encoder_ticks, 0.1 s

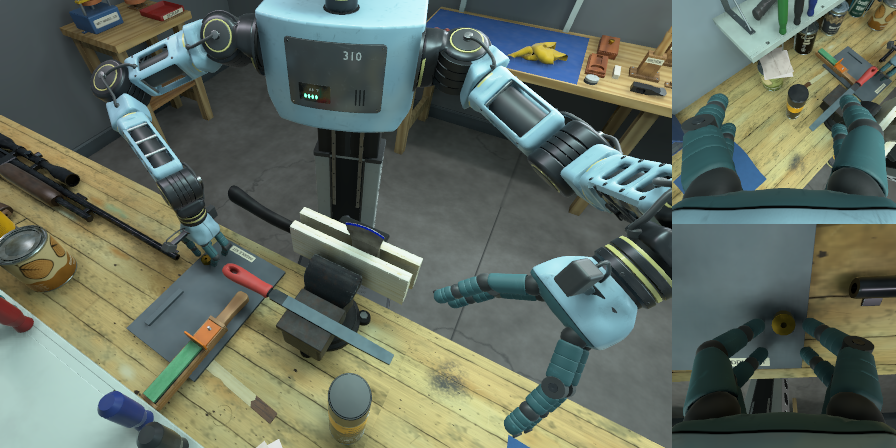R joints 33 70 -63 123 -120 78 -18, 349 -268 29, 0 0 -100, -35 -94 0, 38, tips 19 -27 131, 19 27 131, -19 27 131, -19 -27 131. L joints 73 44 -33 68 -87 90 -132, 623 263 388, 36 -65 -67, -87 -49 0, 112, tips 19 66 131, 19 -66 131, -19 -66 131, -19 66 131. Torso joints 794. Base. Camera 782 142 753, -62 -13 -77, -20 98 0
2428,2840,1333,3447,684,2931,1847,38,19,-27,131,19,27,131,-19,27,131,-19,-27,131,2874,2546,1670,2816,1060,3072,545,112,19,66,131,19,-66,131,-19,-66,131,-19,66,131,794,0,0,2048

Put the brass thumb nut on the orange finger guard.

2424,2838,1329,3442,677,2924,1846,38,19,-27,131,19,27,131,-19,27,131,-19,-27,131,2874,2546,1670,2816,1060,3071,545,112,19,66,131,19,-66,131,-19,-66,131,-19,66,131,794,0,0,2048
